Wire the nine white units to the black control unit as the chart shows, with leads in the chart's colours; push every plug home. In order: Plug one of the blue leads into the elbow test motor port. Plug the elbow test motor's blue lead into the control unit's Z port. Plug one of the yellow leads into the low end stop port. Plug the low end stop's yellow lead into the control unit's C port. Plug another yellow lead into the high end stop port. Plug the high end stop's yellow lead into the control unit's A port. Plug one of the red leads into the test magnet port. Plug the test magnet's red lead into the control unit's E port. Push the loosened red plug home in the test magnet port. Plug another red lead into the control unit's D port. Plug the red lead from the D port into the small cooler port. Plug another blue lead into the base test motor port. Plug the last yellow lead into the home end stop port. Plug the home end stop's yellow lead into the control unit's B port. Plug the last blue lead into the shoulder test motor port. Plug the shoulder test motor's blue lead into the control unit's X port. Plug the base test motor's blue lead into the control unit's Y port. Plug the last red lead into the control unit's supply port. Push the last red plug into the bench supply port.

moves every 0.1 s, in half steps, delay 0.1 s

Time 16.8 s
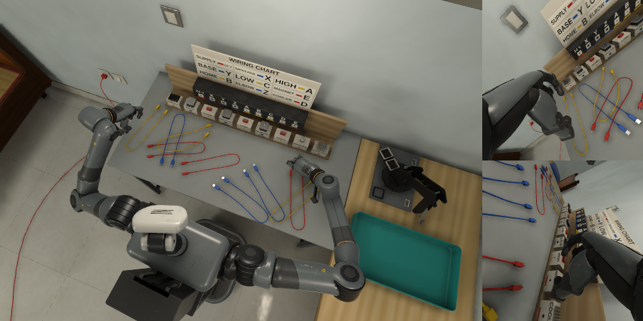C570 R562792350512584553411486544024t517516608i526571609m506544575r487541567e577722235 L387755386500600501459501409024t517484608i526429609m506456575r487460567e344768307

R433526511500464500500t500503499i499494499m500500499r500500499 Lt500496499i499506499m500500499r500500499
R434528509500464500500i500499500 Lt500499500i500501500
R435526511500464500500t500502500 Lt500498500i500499500
R435526511500464500500t500502500i500499500 Lt500499500i500499500
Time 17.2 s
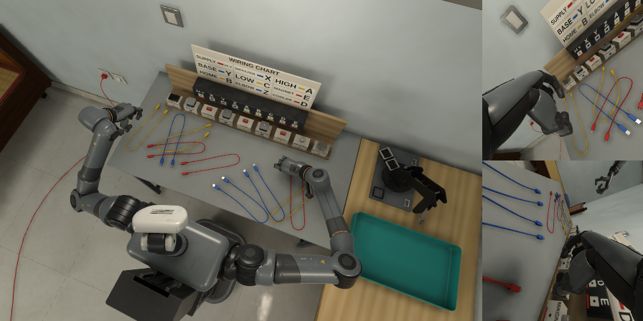C570 R547798352498584554403486518019t517521608i526568609m506544574r487541566e578729243 L387755386500600501459501409018t517479608i526433609m506456574r487460566e344768307

R433526511500464500500t501506499i500494498m500500497r500500498 Lt501495499i500505498m500500498r500499498
R433526511500464500500t500501500i500501500m500500501r500500501 Lt500498500i500499500m500500501r500500501
R435526511500464500500 Lt500499500m500500501r500500501
R439528512498466500500r500500501
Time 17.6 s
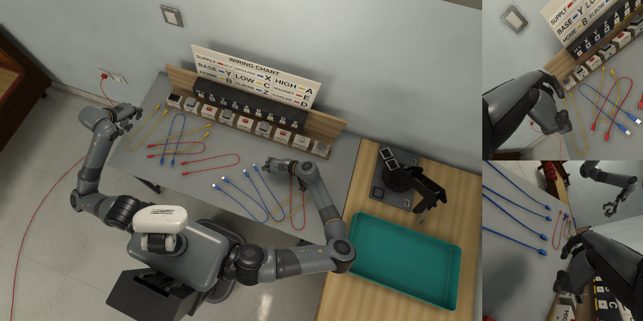C570 R534803354486584553401486495014t518524607i526566608m506544574r487540566e577734251 L387755386500600501459501409014t518475607i526434608m506456574r487460566e344768307

R443530510498468500500
R450532509500472500500
R456534507500478500500e486518544
R469534505500484500500
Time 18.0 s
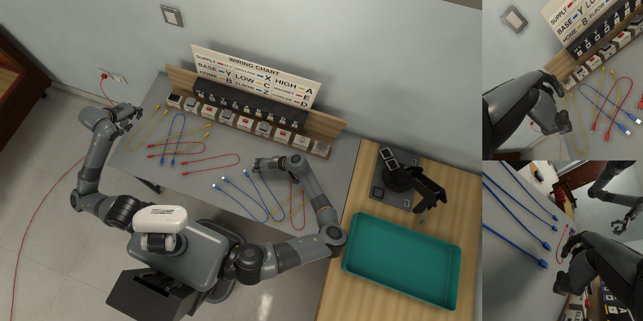C570 R521811356473584547405486471016t517523607i526569609m506544575r487541567e574741265 L387755386500600501459501409016t518476607i526431608m506456575r487460567e344768307

R481534505500490498500
R487536502500494500500
R494532499500496500500
R498520498
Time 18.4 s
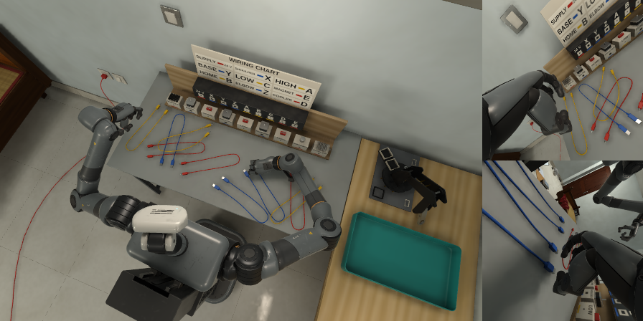C570 R518818356471584545407486465016t517523607i526569609m506544575r487541567e572745269 L387755386500600501459501409016t518476607i526431608m506456575r487460567e344768307

hold
hold
hold
R500504502
R498512502500502500500
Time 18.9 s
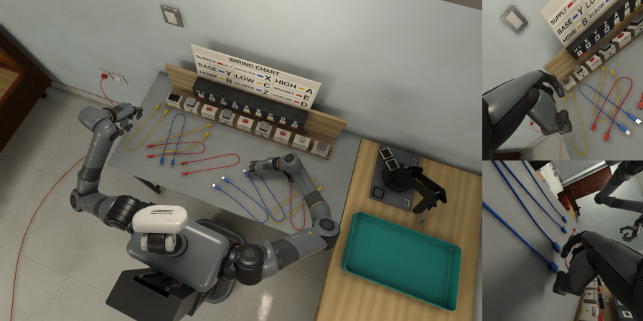C570 R518819356471584545407487465016t517523607i526569609m506544575r487541567e571745270 L387755386500600501459501409016t518476607i526431608m506456575r487460567e344768307

R496524501500504502500
R496530501500504502500t500503500i500498500
R498526502500504502500t500505500i500496500
R498516502i500496500
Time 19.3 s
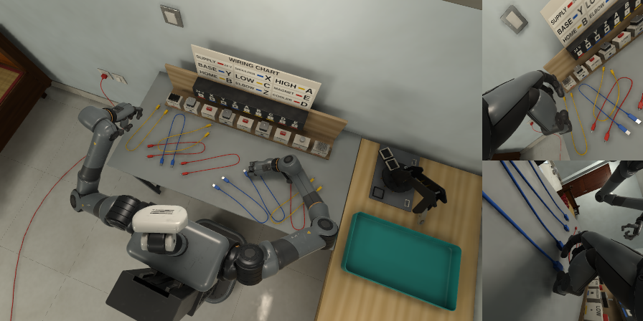C570 R517824357471584546407485467014t517525608i526568609m506544575r487541567e570749270 L387755386500600501459501409016t518476607i526431608m506456575r487460567e344768307

R500508502t500503500i500496500
Ri500496500
Rt500501500i499496500
Rt500502500i499496500
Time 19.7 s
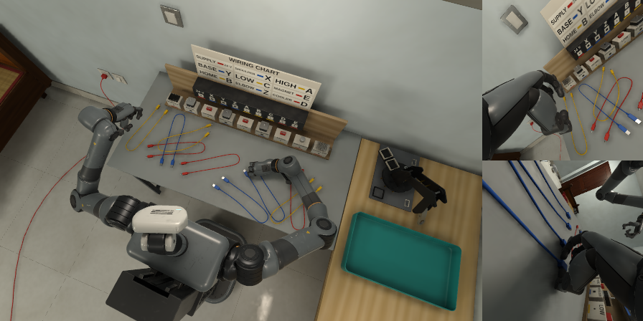C570 R517825357471584546406485468008t517529607i525562609m506544575r487541567e570749270 L387755386500600501459501409016t518476607i526431608m506456575r487460567e344768307

Rt501503500i500496500
Rt501503501i500496501
Rt501503501i500496501
Rt501502499i500498499m500500499
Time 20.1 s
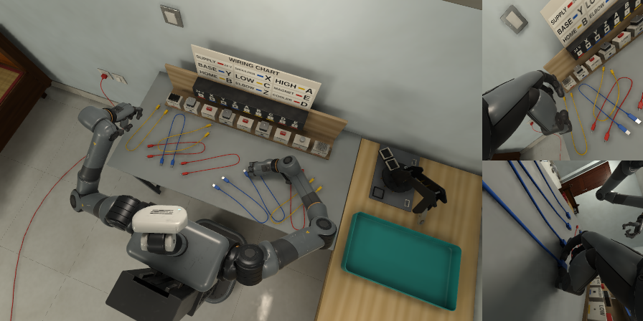C570 R517825357471584546406485468004t517531608i525558609m506544575r487541567e570749270 L387755386500600501459501409016t518476607i526431608m506456575r487460567e344768307

R502502500t501508496i499493495m500500497r500500498
R502492500t502515492i499487491r500500497
R500476500m500500497r500500497
R500452502502502500500t502511496i499489495m500500497r500500497
